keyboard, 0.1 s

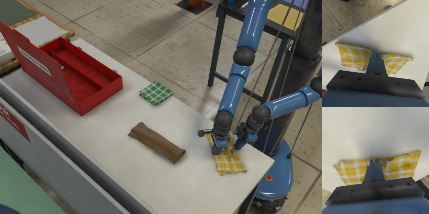R 294 1290 952, 0 100 -1, -18 1 98, 3. L 394 1270 968, -26 96 -6, 22 0 -98, 2. Base. Camera 1305, 2 72 69, 100 -3 0

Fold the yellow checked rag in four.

R> x3 L> x2
